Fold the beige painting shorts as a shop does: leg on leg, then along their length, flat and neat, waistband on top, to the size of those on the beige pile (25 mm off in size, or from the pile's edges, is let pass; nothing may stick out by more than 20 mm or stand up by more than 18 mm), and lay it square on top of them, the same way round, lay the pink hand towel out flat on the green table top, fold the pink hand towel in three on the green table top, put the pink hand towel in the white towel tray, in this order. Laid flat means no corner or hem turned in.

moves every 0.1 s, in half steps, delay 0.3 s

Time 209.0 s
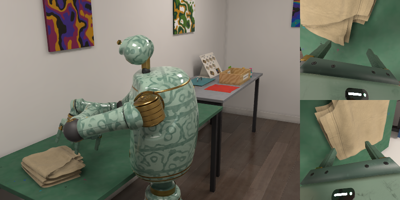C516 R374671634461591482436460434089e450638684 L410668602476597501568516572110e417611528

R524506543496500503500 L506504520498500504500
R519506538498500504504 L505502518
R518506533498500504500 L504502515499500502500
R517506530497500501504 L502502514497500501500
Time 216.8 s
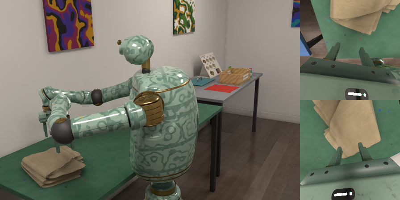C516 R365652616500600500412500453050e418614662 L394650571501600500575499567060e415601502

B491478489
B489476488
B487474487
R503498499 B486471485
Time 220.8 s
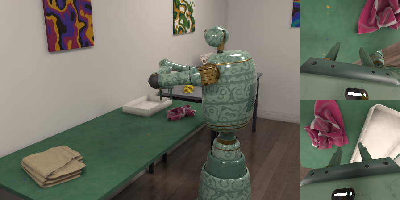C516 R522652826500600500400500509050e591614835 L521650772500600499599500515060e502601703

B497493497
hold
hold
hold
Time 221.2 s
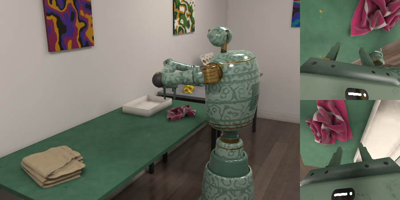C516 R530652832500600500401500511050e599614840 L528651778500600499599500513060e507601709

hold
hold
hold
hold
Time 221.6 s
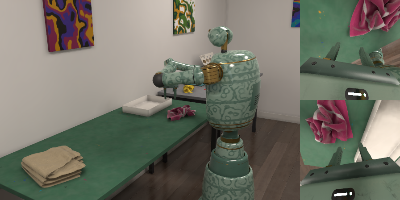C516 R530652832500600500401500511050e600614840 L529651779501600499599499513060e508601709

R501508498 L497508492500500500503
R503518499 L493520481500500500506
R500526500 L491530473
R500532500500500500497 L486536469500500500504
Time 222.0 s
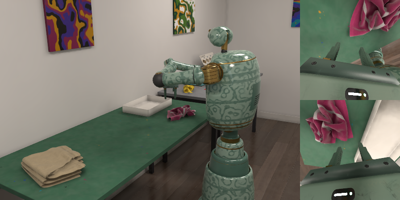C516 R530652832500600500401500511050e600614840 L529651779501600499599500513060e508601709

R501540498 L485544462
R502546501 L483550456500498500505
R502550501 L481554456
R502548501 L481554456502500501503
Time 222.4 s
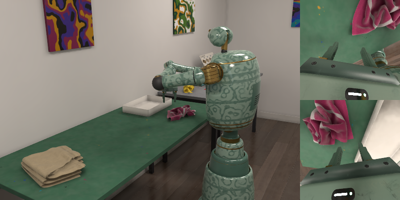C516 R530658832500600500401500511049e601618839 L526657773501600499599499513070e506606704

R500542500 L484546459
R501534498 L485538466
R503528499502498501497 L488530474e506524474
R502520501500500500497 L492524479
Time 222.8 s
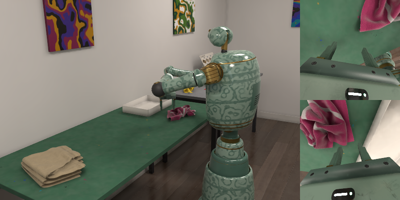C516 R531669832500600500401500511047e602624836 L522669764500600500599500514078e505614693

R500510500500500500500
L499502497499498502503
R503500499
L502500501500500500500
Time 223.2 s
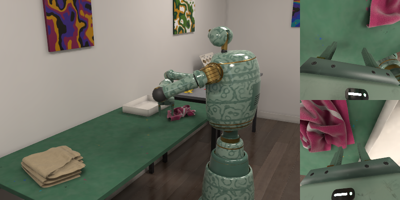C516 R531675832500600500401500510044e602627835 L519676758500600500599500514078e506619686

hold
R500498500 L501498498
hold
hold
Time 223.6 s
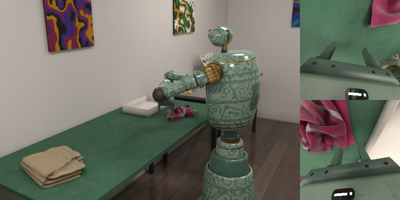C516 R531676832500600500401500510044e603627835 L519677758500600500599500514081e506619686

hold
R499498502 L506500505500498500497
R496500503 L512500512500496500500
R496500503 L513500515500496500500
R496500503 L514498513500496500496
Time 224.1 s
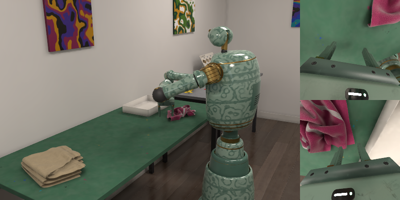C516 R531676832500600500401500510044e602627835 L519677758500600500599500514081e506619686

R496500503 L515498514500494500500
R496500503500498500500 L518498518500494500496
R496502503 L517500519500494500500
R496502505500500500497 L518500522500492500497
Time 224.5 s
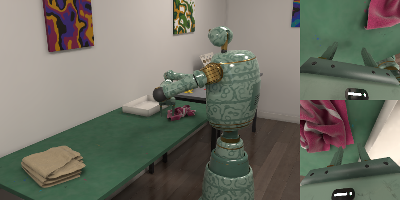C516 R530676833500600500401500510044e602627834 L522677760500600500598500517074e507619689

R496504505500500500500 L520500523500492500500
R496504505500498500500 L522500524500492500495
R497506505 L522500524502490501500
R497508505 L522500524502490501495
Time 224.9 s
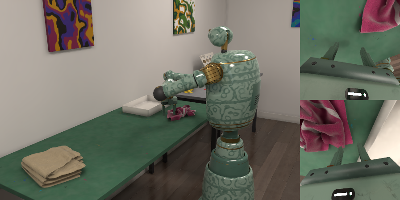C516 R529677834500600500400500509041e601626834 L526677765500600500597500523067e508619694

R496510503500498500500 L521500526500488500500
R496510503500498500497 L518500527500488500495
R496512503 L518500527500488500500
R499514502 L517502524500488500496
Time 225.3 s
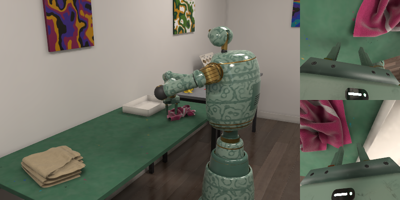C516 R528678835500600500400500509041e600627833 L530677770500600500596500530057e510619700

R500518500 L514506522502488501500
R500524500 L512512521502490501500
R500530500 L511522519500490500500
R500534500 L507530517500490500500
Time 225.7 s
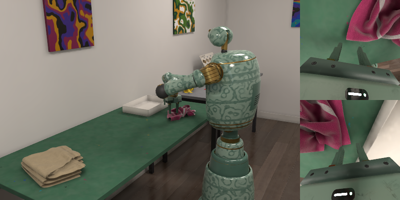C516 R527681836500600500400500508038e599627832 L534677776500600499592500539048e512619707

R501532498 L502530514
R503528499 L496524513502498501497
R507518499 L493520514
R512508499 L494518513
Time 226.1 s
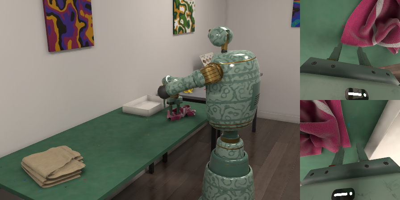C516 R527688836501600500400501508038e598629830 L537682781500600499589500546048e515622711

R518504500 L495514511
R523502498500498500500 L496510509
R521500497 L497510507500500500500
R516502499500500500500 L497512507
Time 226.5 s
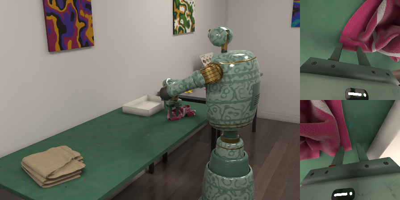C516 R528692836500600500400500508038e600631829 L535687784500600500588500547045e518624713

R512502499 L497512505
R509502500 L498510504
hold
L500502500
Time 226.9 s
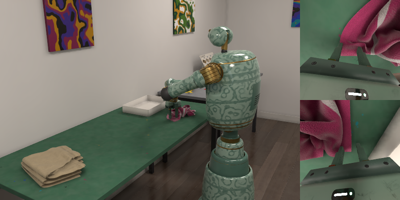C516 R533693836500600500400500507038e604633831 L534690786500600500588500547045e520626715

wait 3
R501502498
R501504498 L500504500
R500506500
R500508500
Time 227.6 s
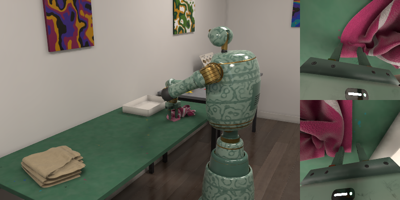C516 R534693836500600500400500507038e605633832 L534691786500600500588500547045e520626715

L499504497
hold
hold
hold
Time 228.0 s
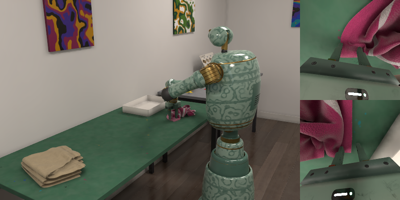C516 R534694836500600500400500507038e605634831 L534692786500600500588499547045e520626715

L500506500
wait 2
R500508500500500496500 L499506497500500500500
R500510500500500491500 L499508497501500498500
R501510498499500493500
L501506498498500499500
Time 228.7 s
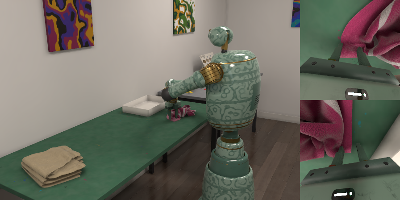C516 R534694836501600500400501507038e605634831 L534692786501600500588499547044e521626715

hold
hold
R502506501502500501495 L501506498497500501494
R503506499 L502506501
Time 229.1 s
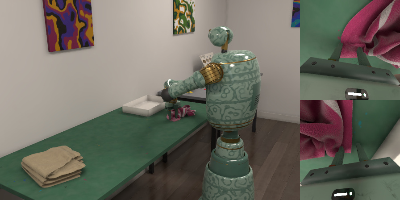C516 R534694836506600499400506507038e602632830 L534692786502600502588497547044e520627715

R504506500499502502495 L504506502499500502493
R506506501 L506506501
R506506501500500500495 L506506501498500499494
R509506500 L508506502
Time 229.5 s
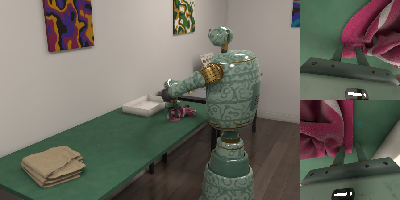C516 R534694835506600500400506507033e602632830 L534692787502600501588498547038e521627715

R509506500502500501496 L505506503499500502494
R509506500 L508506502
R507508499500500500495 L508504502498500499494
R508508502 L507506503498500499500
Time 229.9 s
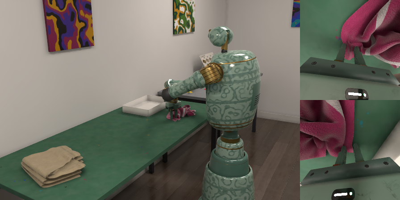C516 R535694835506600499400506507023e603633830 L535692787502600501588497547025e521627716

R508508502500500500493 L505506503500500500493
R511506501500500500493 L508506502500500500493
R511508501 L510504503
R509506500
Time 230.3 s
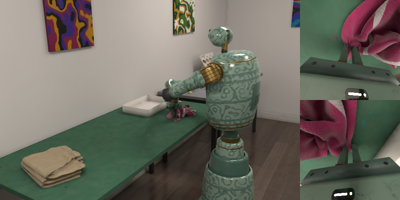C516 R536694835506600500400506507014e604633831 L537692788502600501588498547014e522627717

L504506502
hold
hold
hold
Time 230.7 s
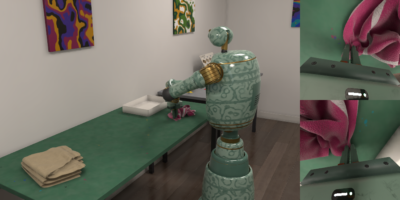C516 R537694835506600500400506507005e606634832 L538692789502600501588498547006e522627717

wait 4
R502496501 L501494498
R504484502 L501482498
R502474501 L500474500498500499490
R500470500 L502470501
R501470498 L503470499499502502500
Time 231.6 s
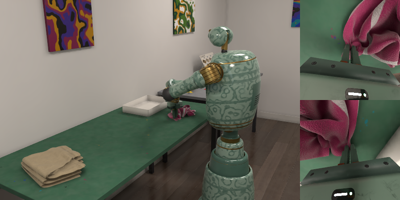C516 R538694835506600500400506507005e606634832 L538691789502600501588498547006e522627717

R503470499 L501470498
R501470498501500503500 L499472497499506502500
R501470498500502504500 L499472497498512504500
R501470498500502504500 L499470497500516504500
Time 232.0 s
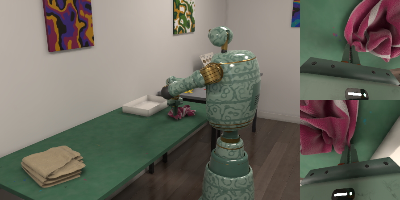C516 R538688835506600500400506507005e607632834 L538685789502600501589498546004e520623718

R502468496499502506500 L498468495500516504500
R505468494501504507500 L495468491497516505500
R506466492501504507500 L496468489497520505500
R507466490499502506500 L497466488499522506500
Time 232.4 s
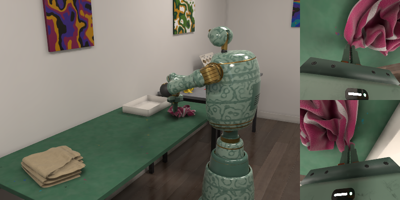C516 R538681835503600500400503508005e608630837 L538679788499600500592501539004e518620718

R507464490501502507500 L494464484499522506500
R511462487501504507500 L493462483497522505500
R511462485501504507500 L493462481497524505500
R512460484501504507500 L493460477498526508500
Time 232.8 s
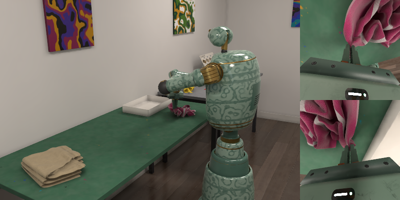C516 R539674833497600500401497510005e611628840 L537672786495600500597505525004e516615717

R512458479500504509500 L492458474498526508500
R515456478500504509500 L491456473497526507500
R515452478500504509500 L491454473496528509500
R513448477501506512500 L491448473499526511500e484470481
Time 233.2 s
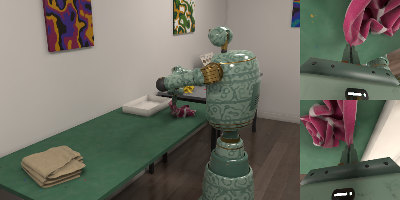C516 R541665831491600502401491513005e615625843 L535663782489599501599510507004e512609714

R511446477502508514500 L489444472500522513500e485468480
R511442472505510518500e508482511 L487442472503520517500
R513438468507514519500e504478511 L486440469504516520500
R513436464506514520500 L485438466506514520500
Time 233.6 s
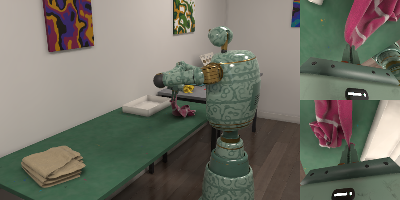C516 R544655826483598503403483517005e618620847 L533653776483598503598518487004e508602710

R512436461506514520500 L483434465506514520500
R513438460507512519500 L482434465506514520500
R513436460507512519500 L483436465506514520500
R510436460505512518500 L485436466506512520500
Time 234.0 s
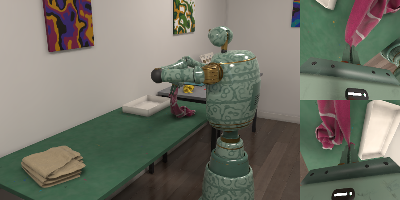C516 R546641819469595510409467525005e620615850 L530639769470595510592532475004e504592704

R508438464505512518500 L486436469506512520500e495460464
R508440469505512518500 L486438473505512518500
R507442472505512518500e477444498 L486440478505510518500
R505444476507510517500e476446495 L489444481507508519500
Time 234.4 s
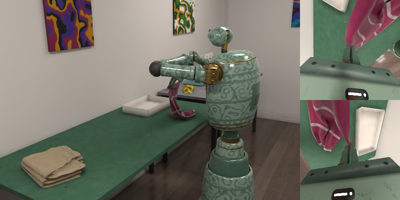C516 R549627810456588518418453531005e616604852 L526625761457588518582547468004e502580696

R505446480508506515500 L490446484507506517500
R504448482508504515500 L491448487508506515500
R504452482508506515500 L493450488508506515500
R503454484507506512500 L494454488508504515500
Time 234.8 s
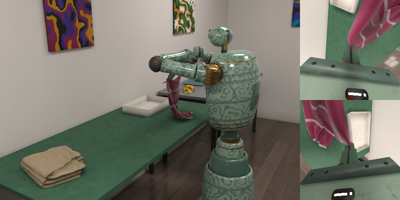C516 R550614804447580527428440536005e610591851 L523612756447580526572559465004e502572689

R502456487507504512500 L494456490506504514500
R502460487506502512500 L495458493506504514500e502486483
R502462487506502512500 L495462493506502512500e501490485
R503464490506504510500 L495464493506502512500
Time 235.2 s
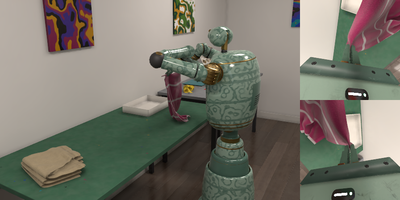C516 R550603800439572534437431534005e607577848 L521601753439572533564569466004e504566683

R502466492505504509500 L496466494506504510500
R502468492505502509500 L498468495505504509500
R502472492505502509500e496474485 L498470495505502509500
R501472494505504507500e495474487 L498472495505502509500
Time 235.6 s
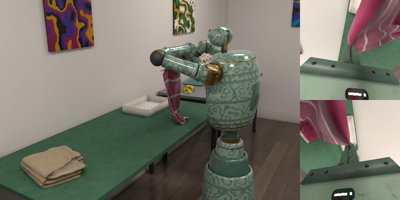C516 R551594798434565539444424532005e607567845 L520592751434565538556576468004e504563680

R501474494504502506500 L497474496505502509500
R500484496 L497482496
R501494498501500503500
hold
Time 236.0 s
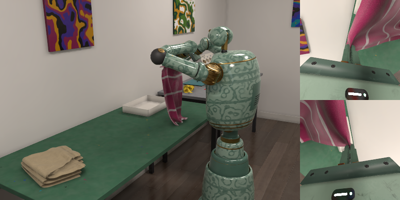C516 R551588796431559543450419531005e606560843 L519586750431559542551581469004e505561677

hold
hold
hold
hold
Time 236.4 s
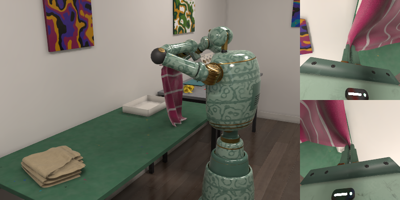C516 R551586796430557543451418530005e606559842 L519584750430557543549582470004e505560676

hold
hold
hold
B497503500
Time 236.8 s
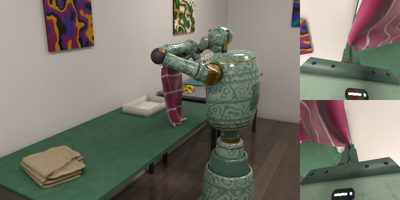C516 R551586796430557543451418530005e606559842 L519584750430557543549582470004e505560676

B493507500
B489512500
L503498495 B485517500
B481521500
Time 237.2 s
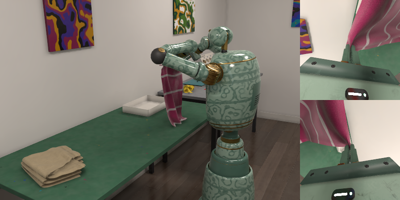C516 R551586795430557543451418530005e607559841 L519584749430558542549582470004e506560675

B478524500
B475528500
B472531499
B469533499
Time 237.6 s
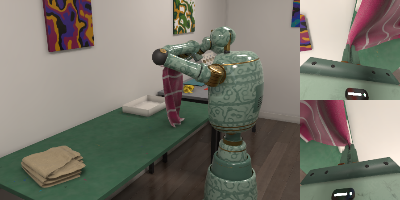C516 R553586784430557543451418530005e608559832 L521584738430557542549582470004e507560666

B468535500
B467536500
B466536500
B467536500
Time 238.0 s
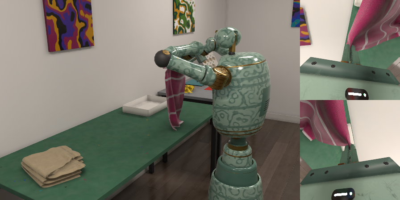C516 R556586765430557543451418530005e612559814 L524584719430557543549582470004e510560648

B468535500
B469534500
B471532500
B473529500
